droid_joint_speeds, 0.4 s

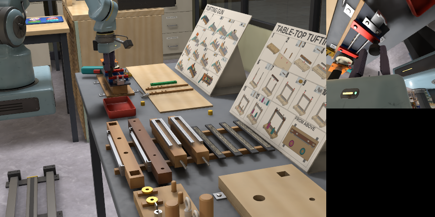R joints -61 45 -54 139 65 42 147, 377 106 858, 0 0 -100, -55 -84 0, 32. Torso joints 523. Base. Camera 177 -1373 1218, 24 91 -33, 96 -27 -4

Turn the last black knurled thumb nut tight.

[-0.09, -0.12, -0.11, -0.01, -0.26, 0.02, 0.09, 0.33, 0.000, 0.000, 0.000, 0.000]
